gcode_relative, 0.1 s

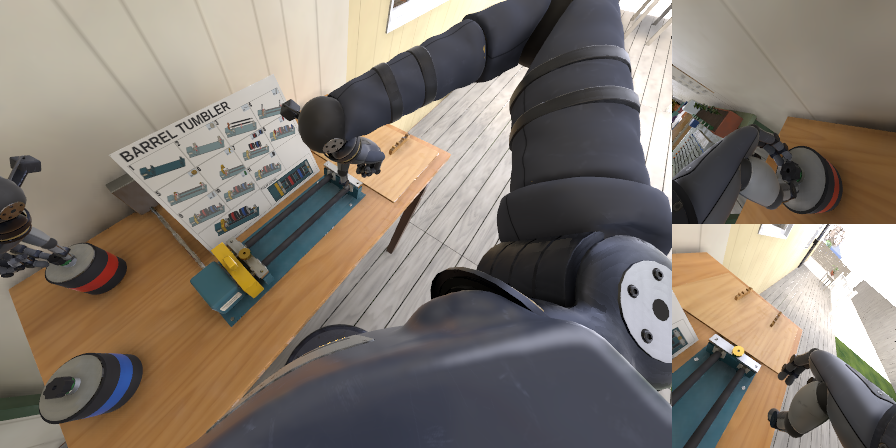R 427 -225 1016, 0 0 -100, 38 -92 0, 42, tips 15 18 124, 23 75 125, 6 75 125, -10 40 66, -22 39 60. L 539 433 965, 0 0 -100, -25 -97 0, 29, tips 15 -24 125, 24 -68 125, 6 -67 125, -10 -40 66, -21 -39 59. Base. Camera 112 -29 1407, 47 -22 -85, -43 -90 0

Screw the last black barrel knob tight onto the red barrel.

T1 G91 G1 X0.0 Y0.0 Z0.0 A0.0 B0.0 C0.0 S41.8
T2 G91 G1 X0.2 Y0.5 Z-0.7 A0.0 B0.0 C0.0 S24.2
T2 M100 (index) 0.0 1.6 0.0
T2 M100 (middle) 0.0 1.7 0.0
